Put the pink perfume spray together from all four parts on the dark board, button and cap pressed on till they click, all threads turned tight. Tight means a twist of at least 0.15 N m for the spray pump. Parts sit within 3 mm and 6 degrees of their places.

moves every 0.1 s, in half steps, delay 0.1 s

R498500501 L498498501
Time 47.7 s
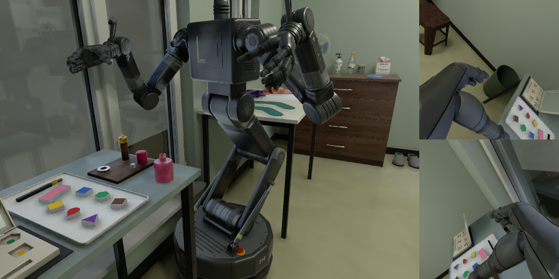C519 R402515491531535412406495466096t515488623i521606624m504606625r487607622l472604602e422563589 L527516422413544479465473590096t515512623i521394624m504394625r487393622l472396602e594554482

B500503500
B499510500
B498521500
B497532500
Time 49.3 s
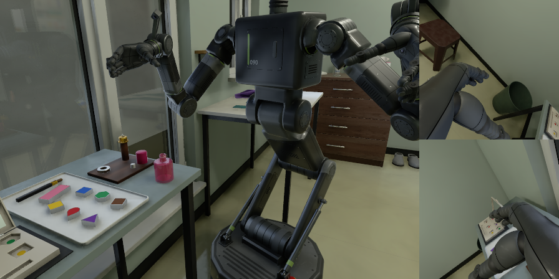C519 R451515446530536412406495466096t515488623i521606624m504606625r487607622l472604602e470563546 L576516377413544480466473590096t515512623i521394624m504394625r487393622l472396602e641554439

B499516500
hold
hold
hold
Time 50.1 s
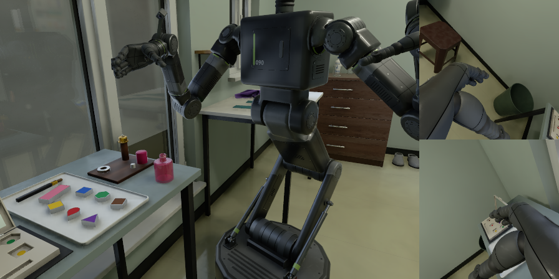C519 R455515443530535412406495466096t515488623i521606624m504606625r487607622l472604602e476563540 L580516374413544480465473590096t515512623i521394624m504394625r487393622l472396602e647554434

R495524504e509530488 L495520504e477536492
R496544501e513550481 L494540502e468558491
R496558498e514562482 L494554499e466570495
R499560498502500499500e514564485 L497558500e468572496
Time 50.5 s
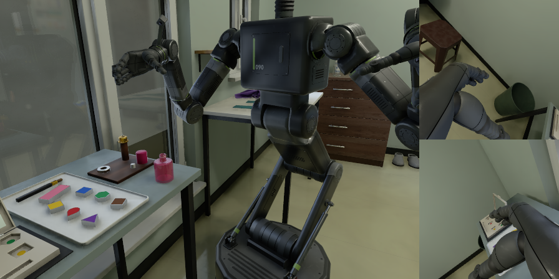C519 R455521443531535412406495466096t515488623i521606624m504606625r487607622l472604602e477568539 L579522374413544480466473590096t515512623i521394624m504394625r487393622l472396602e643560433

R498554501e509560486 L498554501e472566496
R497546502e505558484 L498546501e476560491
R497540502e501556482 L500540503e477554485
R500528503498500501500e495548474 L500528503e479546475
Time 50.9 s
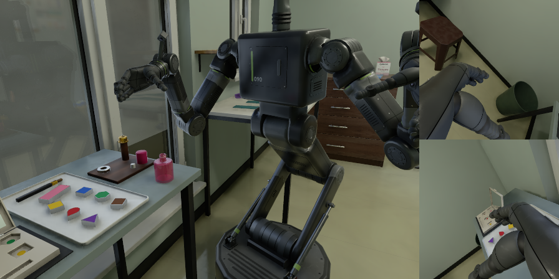C519 R455532443531536412406496466096t515488623i521606624m504606625r487607622l472604602e479580536 L579533374413544480465473590096t515512623i521394624m504394625r487393622l472396602e638574433

R500510503e496530478 Le483526477
R500498503 L500498503
hold
hold
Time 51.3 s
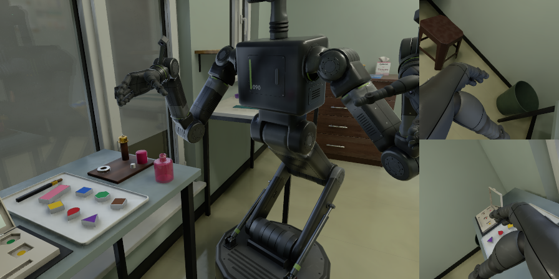C519 R455534443530535412406495466096t515488623i521606624m504606625r487607622l472604602e479587532 L579535374413544480465473590096t515512623i521394624m504394625r487393622l472396602e634580429

hold
hold
R500500500m500499500
Ri498500500m500485500r500492501l500499501
Ri496500500m500453485r500462496l502480507
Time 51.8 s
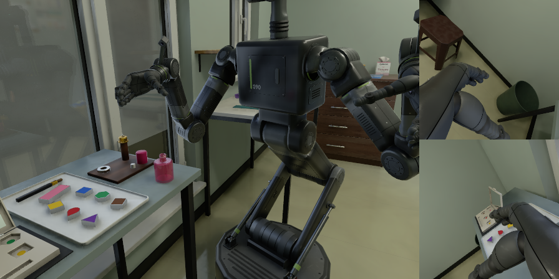C519 R455534443530536412406495466096t515488623i521606624m504606625r487607622l472604602e479587532 L579535374413544480465473590096t515512623i521394624m504394625r487393622l472396602e634580429

Ri495500500m501444465r502437471l505448499
Ri496500500m502456453r502445450l507437472
Rm502481463r502471450l505456452
Rr501494474
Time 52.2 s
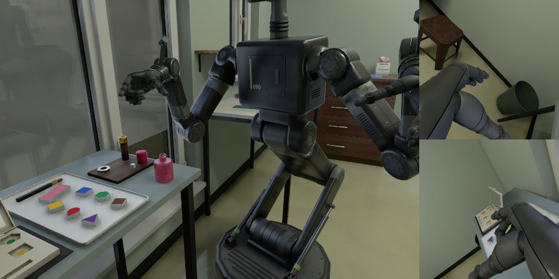C519 R455534443530536412406495466073t515488623i516605624m505546586r489541585l478544592e479586532 L579535374413544480465473590096t515512623i521394624m504394625r487393622l472396602e634580429

Rm501499493l500500480
Rm500499498r501500498
Rl501500498
Li501500500r500508501l500501501
Rr500500498 Li502500500m501500500r500538496l502520507
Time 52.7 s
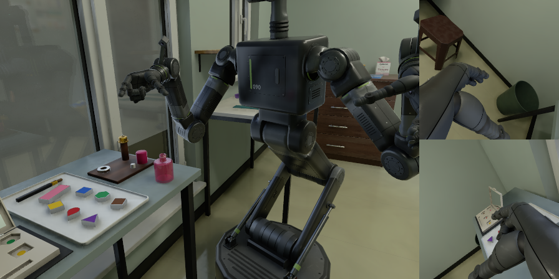C519 R455534443530536412406495466072t515488623i515605624m506544574r490540569l479539560e479586532 L579535374413544480465473590096t515512623i521394624m504394625r487393622l472396602e634580429

Lm502500500r502563471l505552499
Li502500500r502555450l507563472
Rr500500499 Lr502529450l505544452
Lr501507474
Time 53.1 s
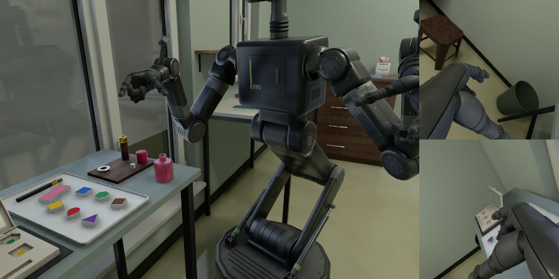C519 R455534443530536412406495466072t515488623i515605624m506543574r490540567l479539560e479587532 L579536374413544480465473590096t515512623i523395624m506394625r489454596l476446602e634580429

Lr501501494l500500480
Lr501500498
R490504503500500503500t500505501i500490501 L490502503t500499500i500503501r500499496l501499498
R472514503498498511500t500511501i500484500 L474508505t500489503i500508503m500506501l501499498e517496510
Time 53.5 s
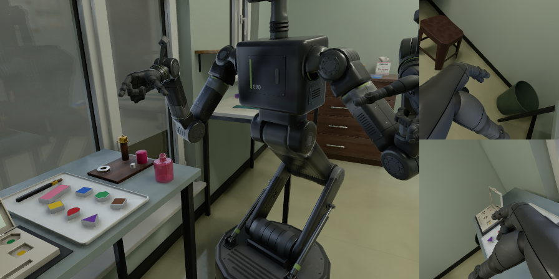C519 R455534443530536412406495466072t515488623i515605624m506543574r490540566l479539560e479587532 L579536374413544480465473590096t515512623i524395624m506394625r490461570l478461561e634580429

R458524504499492528500t500511501i500484497 L449518512498506497500t500498501i500503501m500502500l500500499e524494512
R455528503500486550500t500511500i500487489 L428524523495514494500t500498501m500503500e516494508
R456528505500482564500t500510495i500488484 L410528534493526490500t500502499
R458528504501478569500t500512487i500496492 L401530538492534489500t500501500
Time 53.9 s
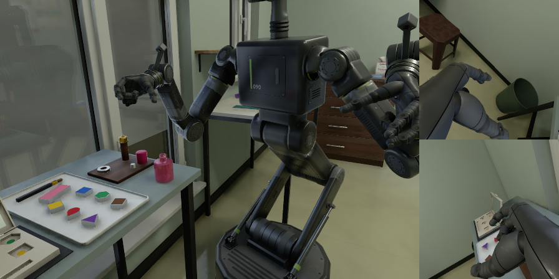C519 R449538443528540413410479461050t515500624i515586621m506543574r490540566l479539560e477587539 L571539376413546483469475592094t515508624i524401626m506397626r490460566l479461559e637579430

R458530501502476570500t500512483i500497492 L396532541489540488500
R458530501502474570500t501517493i501491497m500500499r500500499l500501499 L398532543488540491500
R460530502502472570500t499498502i500499497m500501500l500501500 L397532546489542495500
R461530504504470569500t500500497i500501499m500501500e443440554 L398534547490542497500
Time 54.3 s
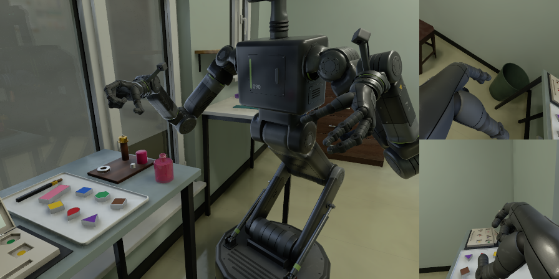C519 R440545443519553418437442448030t516515610i516577608m506543574r490540566l479539560e468581554 L551546384414552501491483598095t515509624i524400626m506398625r490460566l478461559e635579428

R461534504507468567500m500500501e455448530 L398534547492542499500
R461534501510466567500e468464501 L398534547491542502500
R464534502511464566500 L398536547492542506500
R468534501511464566500 L401538548493542508500
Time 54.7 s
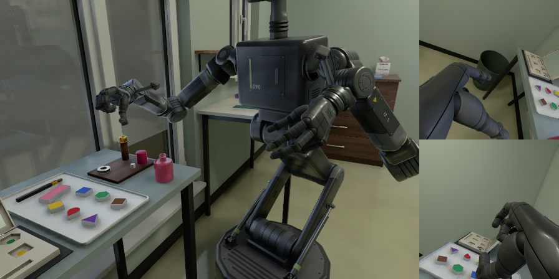C519 R432552444510564423480426436031t516516608i516578608m506544575r490540566l479540560e459571561 L531553394418553521518489598095t515509624i524400626m506398625r490460566l478461559e630580425

R470534500513462565500 L402540549494542512500
R470536500515460564500 L402540549493542515500
R473538500518458561500 L405542550496534515500
R476542501519458560500 L406544552497526512500
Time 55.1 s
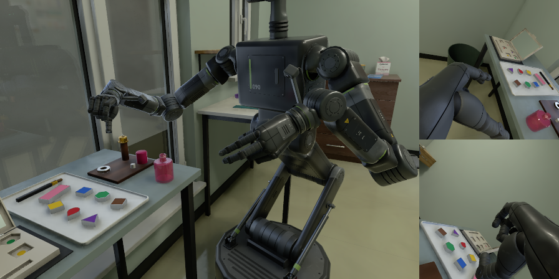C519 R425559444499572430529434431031t516516607i516578607m506544575r490540566l479540560e455567554 L512561405424549542546496589095t515509624i524400626m506398625r490460566l478461559e621584425

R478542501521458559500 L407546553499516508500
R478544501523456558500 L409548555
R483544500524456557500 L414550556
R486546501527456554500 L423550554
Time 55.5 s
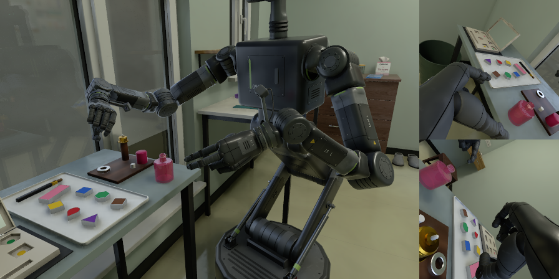C519 R420569444488578439569463438031t516515607i516578607m506544575r490540566l479540560e451560545 L494570415427546551557500582095t515509624i524400626m506398625r490460566l478461559e608590430

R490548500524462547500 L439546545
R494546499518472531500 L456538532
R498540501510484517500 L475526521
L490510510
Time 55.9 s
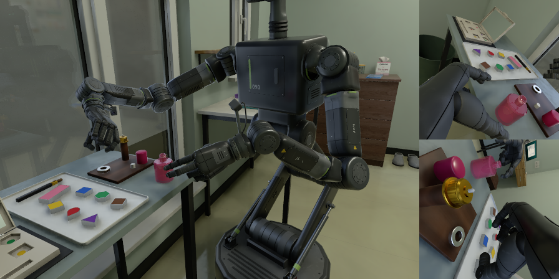C519 R417579444478582447590496456031t516515607i516578607m506544575r490540566l479540560e449554538 L481579424427545551557500582095t515509624i524400626m506398625r490460566l478461559e598595438

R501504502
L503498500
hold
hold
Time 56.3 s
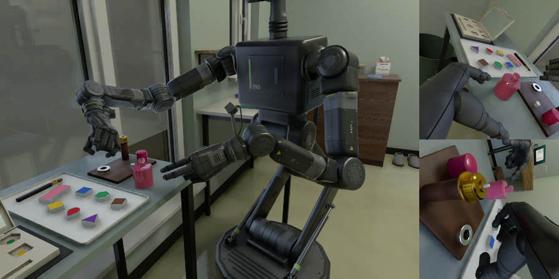C519 R417581445477582448591499459031t516515607i516578607m506544575r490540566l479540560e449554537 L479581425427546551557500582095t515509624i524400626m506398625r490460566l478461559e597595439

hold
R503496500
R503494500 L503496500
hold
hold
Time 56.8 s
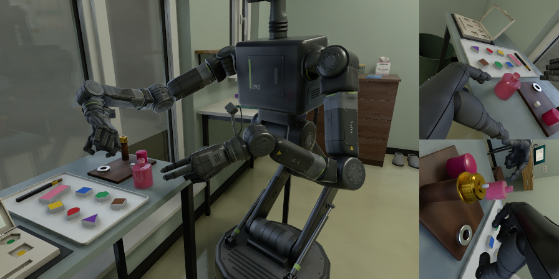C519 R417581445477582448591499459031t516515607i516578607m506544575r490540566l479540560e449554537 L479581425427546551557500582095t515509624i524400626m506398625r490460566l478461559e597595439

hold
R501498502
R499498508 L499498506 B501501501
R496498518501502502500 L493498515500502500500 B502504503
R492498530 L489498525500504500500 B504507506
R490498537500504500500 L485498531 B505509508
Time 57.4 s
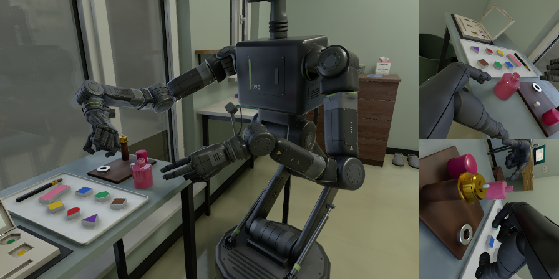C519 R416581445477582448591499458031t516515607i516578607m506544575r490540566l479540560e449554537 L479581426427546551557500582095t515509624i524400626m506398625r490460566l478461559e597596439

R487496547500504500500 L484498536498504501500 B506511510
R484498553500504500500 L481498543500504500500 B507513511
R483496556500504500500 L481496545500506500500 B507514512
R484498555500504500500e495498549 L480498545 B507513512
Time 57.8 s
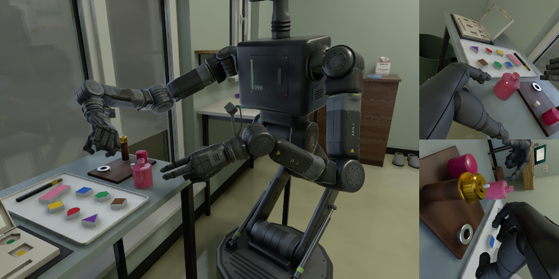C519 R416581445476582448591500459031t516515607i516578607m506544575r490540566l479540560e449555537 L479581426427546550557500582095t515509624i524400626m506398625r490460566l478461559e596597438

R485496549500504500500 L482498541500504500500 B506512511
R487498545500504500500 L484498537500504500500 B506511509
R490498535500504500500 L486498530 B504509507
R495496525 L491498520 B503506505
